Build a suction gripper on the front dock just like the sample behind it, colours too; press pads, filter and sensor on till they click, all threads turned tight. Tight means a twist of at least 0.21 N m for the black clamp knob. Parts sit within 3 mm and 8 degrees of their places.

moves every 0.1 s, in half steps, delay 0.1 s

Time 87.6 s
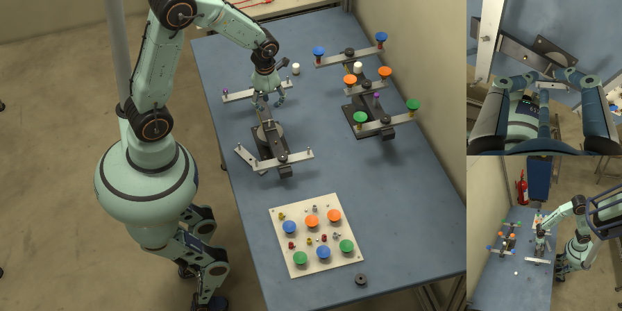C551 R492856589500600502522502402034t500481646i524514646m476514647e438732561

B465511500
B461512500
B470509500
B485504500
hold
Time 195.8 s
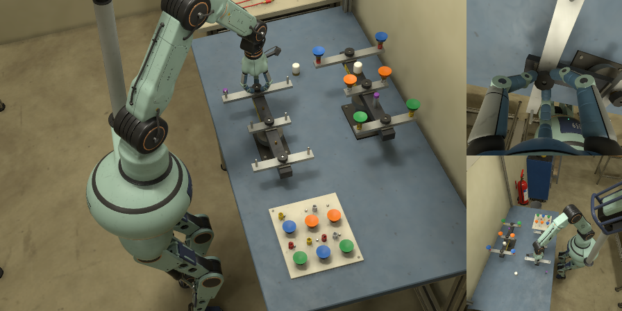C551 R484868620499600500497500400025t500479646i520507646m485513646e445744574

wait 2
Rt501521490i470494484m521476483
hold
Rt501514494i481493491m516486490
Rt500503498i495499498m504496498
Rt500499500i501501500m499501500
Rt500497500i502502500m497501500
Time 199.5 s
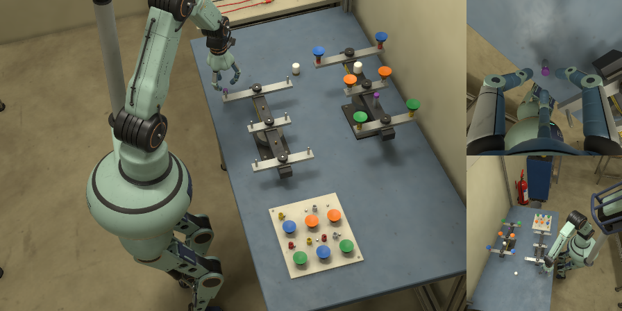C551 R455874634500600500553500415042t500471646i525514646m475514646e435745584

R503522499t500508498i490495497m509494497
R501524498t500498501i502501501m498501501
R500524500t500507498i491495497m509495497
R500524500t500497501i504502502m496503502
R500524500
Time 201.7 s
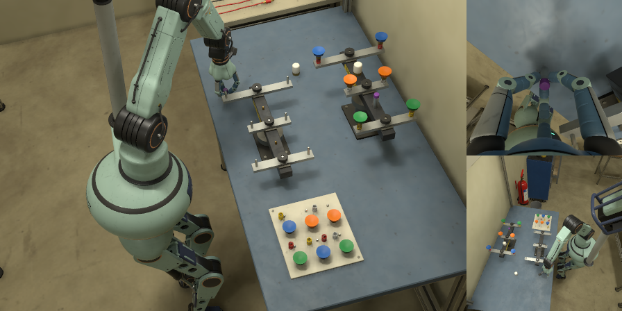C551 R455885634500600500553500415016t500485647i514508647m486508647e438751590

Rt500514491i482490488m518489488
Rt500522485i472484478m528484478
R500488500502498501500t500524485i471483477m529483477
R501466498502494501500
R504440493500490500500m528484478
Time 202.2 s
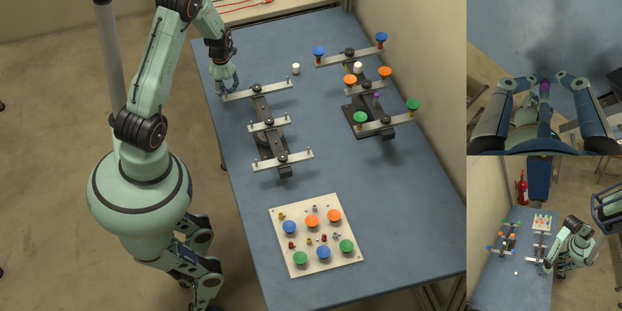C551 R455884634499600501554501416011t500488645i512507646m487507645e438750589

R508416484498484499500
R519406467500478500500
R533402445500474500500
R546412425500472500500
R553426410498470499500
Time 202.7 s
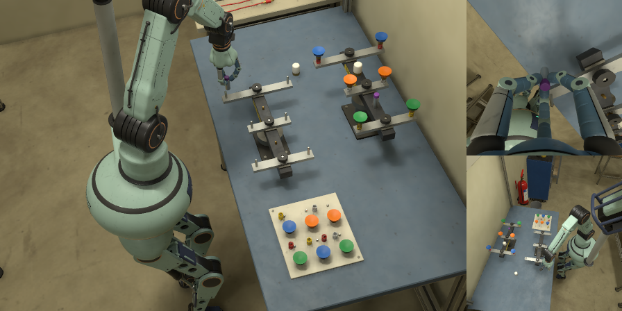C551 R459862627500600501567501426011t500488645i512507646m488507645e432738573

R558442399497470501500
R562458395497472501500
R565470392498472499500
R564480389498472499500
R566486386498472499500
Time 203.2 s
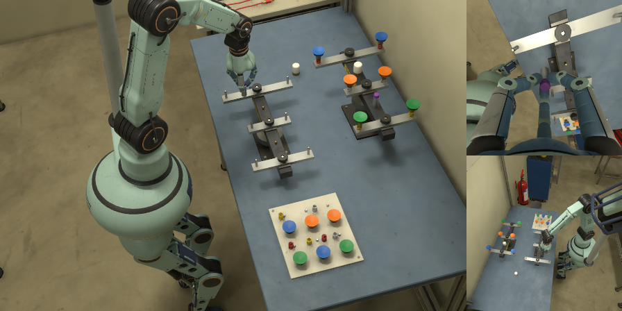C551 R475848601499600502585501447011t500488645i512507646m488507645e427731553

R566492386497472498500
R565504387497472498500t500519488i468488477m530485479
R565516387498470499500
R555536407497472501500
R536558440497478498500
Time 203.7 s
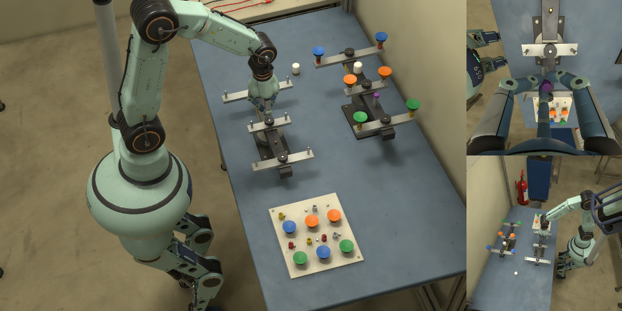C551 R492847571500600502596501472010t500490645i514504646m487506645e429730546

R518560469497486498500i467489476m530486477
R506542487498492499500
R501522498
hold
R500502500
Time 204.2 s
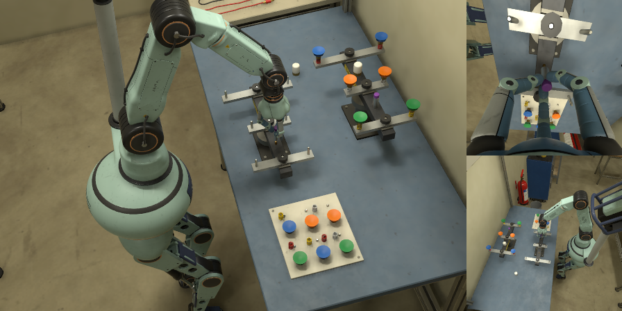C551 R497858562500600502599501484010t500490645i514505646m487506645e439734547

hold
Rt500518489i466490476m531486477
hold
hold
R500502500
R498506499497500501500m531487477
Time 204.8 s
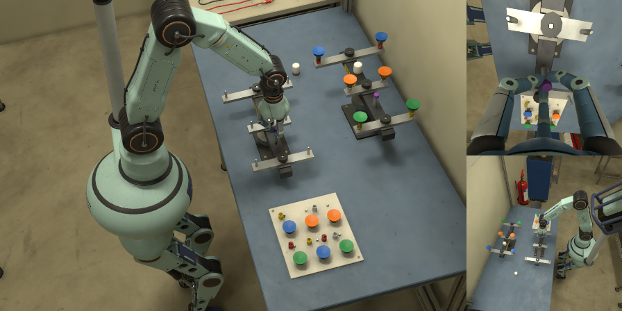C551 R497859562500600501599500484010t500490645i513505646m487506646e439734547

R498510499
R498510499t500517490i466490476m531487478
R500510500
R500510500
R500510500
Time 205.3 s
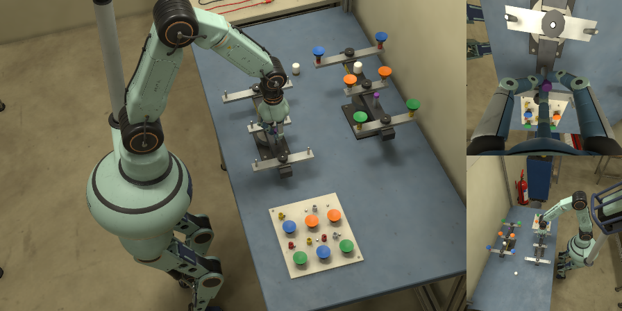C551 R497861562500600500599500484010t500490645i513506646m487507646e441735547

R500510500
R498512499t500516491i466491476m532487477
R500512500t500513493i468493479m530489480
R500510500t500508495i473496484m525492485
R500508500t500509495i471495483m526492484
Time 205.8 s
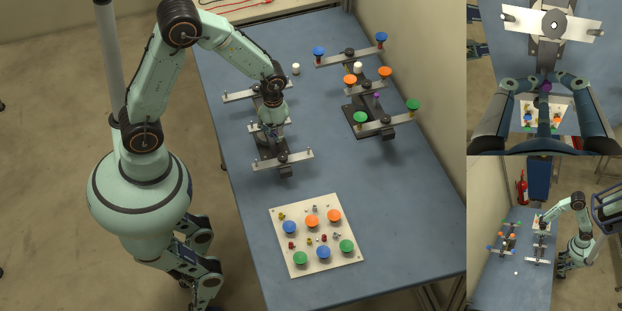C551 R497864562500600500599500484010t500490645i513506646m486507646e443736548

R501512498t500512494i468492479m531489479
R501514498t500514492i465490475m533487475
R500516500t500515491m534487475
R501518498t500521486i471485478m529485479
R503500499
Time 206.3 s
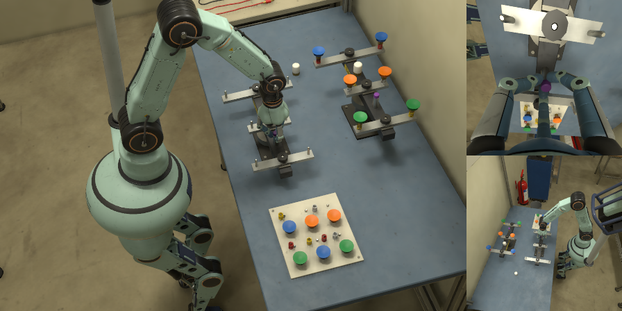C551 R497865562500600500599500484010t500490645i513506645m487506645e443736548

R504500498
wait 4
R502500497
R502498497
hold
hold
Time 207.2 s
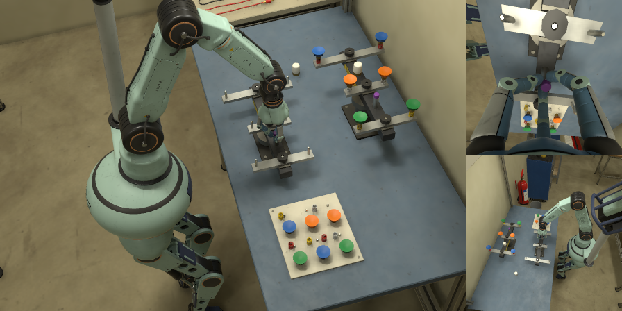C551 R497864562500600500599500484010t500489645i514504645m487505645e443736548

R501498498t500511494i483493491m516493491
Rt500499500i499500500m501500500
Rt500498500i502501500m498501500
Rt500496500i503502500m497502500
Rt500489500i508506500m491506500
R500496500t500481500i513511500m487509500
R500478500t500485501i510509501m491508501
R500460507500498500500t500492501i505506501m495505501
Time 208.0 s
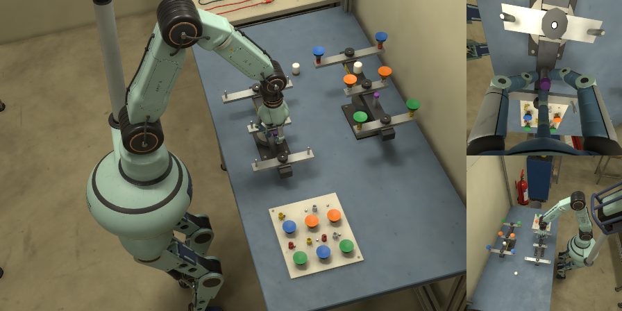C551 R497864562500600500599500484032t500477645i522510646m478510646e443736548

R497454534500486500500t500499501
R493458567500474500500
R493474600500466500500
R496490621500462500500
R502500627501460503500
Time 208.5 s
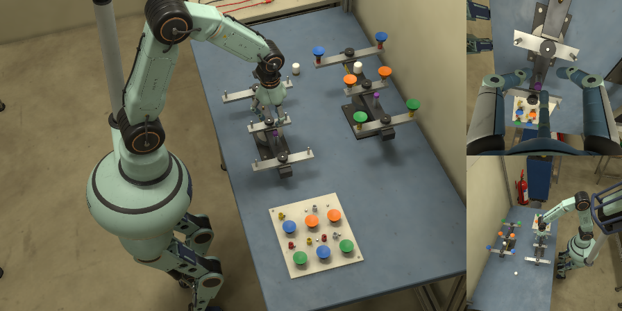C551 R496854575500600500600500501046t500469647i527515647m474515646e437733550

R506502627502458501500
R511502631502458501500
R516502627502458501500
R524506625503458499500
R533508623503458499500
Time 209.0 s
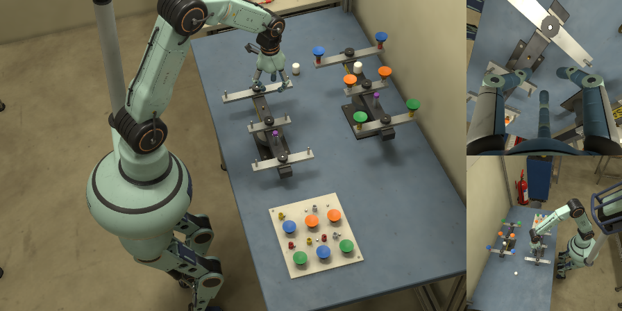C551 R498853610499600499592501539046t500469647i527515647m474515646e444741565

R540512623502458501500
R544516621502458501500
R552522616503460499500
R555532611503460499500
R556548602501458498500
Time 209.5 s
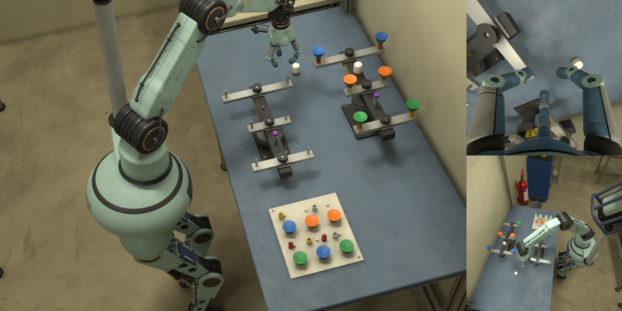C551 R508856642499600499571501571046t500469647i527515647m474515646e455759586

R554564589501458498500
R539576561504464498500
R523576531504472498500
R510556511501484498500
R503532502501494498500
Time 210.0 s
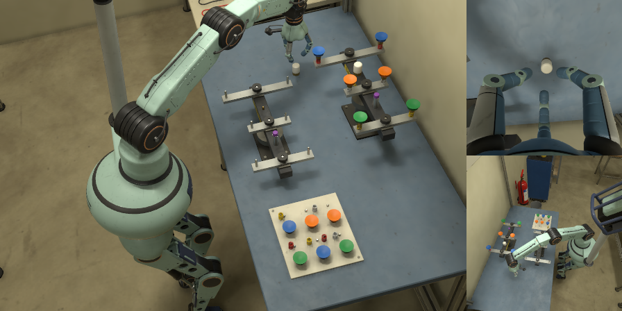C551 R519873662499600500542501591046t500469647i527515647m474515646e464788601

R502514501
hold
hold
hold
hold
R500510500
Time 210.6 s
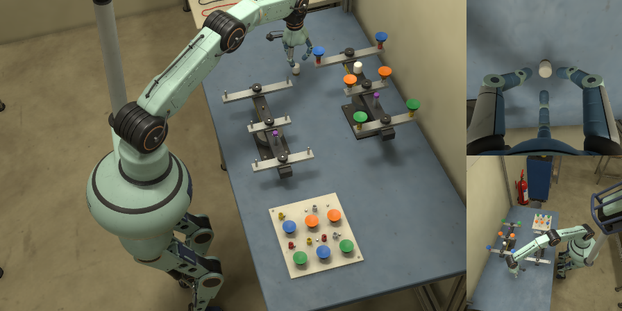C551 R520877663500600500540500592046t500469647i527515647m474515646e464790601

R502522501
R502534501
R502538501
R500532500
R500524500
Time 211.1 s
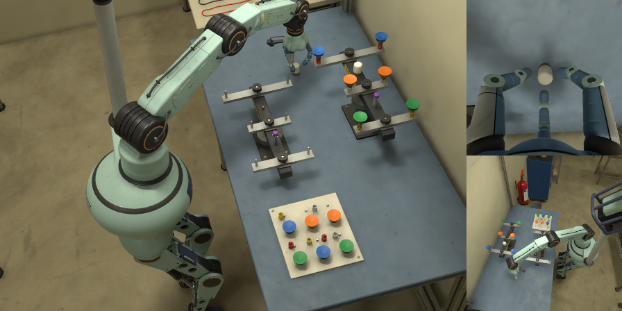C551 R520884663500600500540500592046t500469647i527515647m474515646e465794602

R500516500
R500510500
hold
R500502500
hold
hold
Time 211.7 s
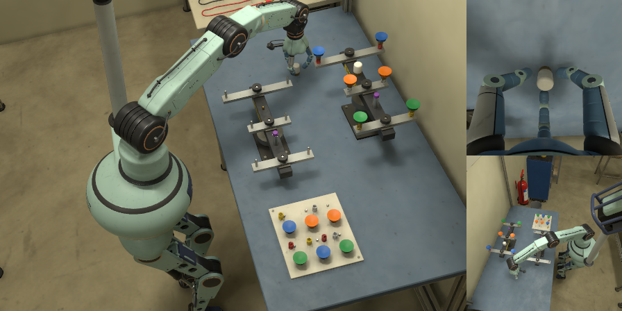C551 R520887663500600500540500592046t500469647i527515647m474515646e466796602

Rt500505500i495497500m504498500
hold
Rt500505500i495497500m504498500
Rt500505500i495497500m504498500
Rt500505500i495497500m504498500
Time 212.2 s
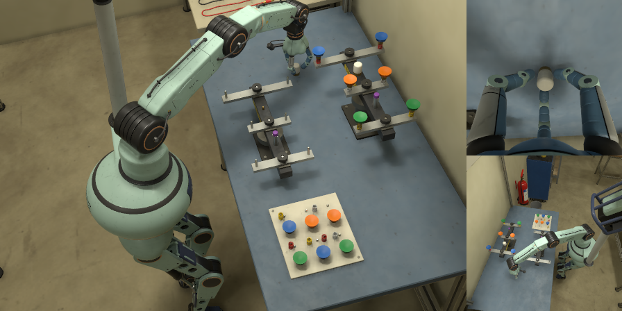C551 R520887663500600500540500592035t500475647i522513647m477513646e466796603

Rt500505500i495497500m504498500
Rt500505500i495497500m504498500
Rt500505500i495497500m504497500
Rt500501500i498499499m501500500
Rt500509496i487493493m512493494
Rt500519490i476486484m523487485
